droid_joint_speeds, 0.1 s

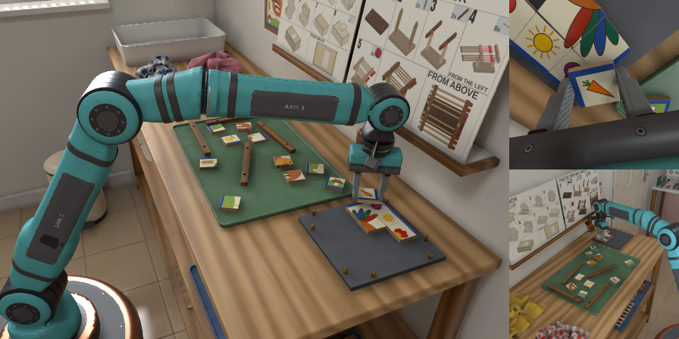R joints 33 25 71 0 84 -78, 770 -467 53, 0 0 -100, -70 71 1, 48. Camera 69 -945 646, 51 67 -55, 80 -61 0

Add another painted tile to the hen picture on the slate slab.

[0.27, 0.26, -0.42, 0.00, 0.16, -1.06, 0.59]
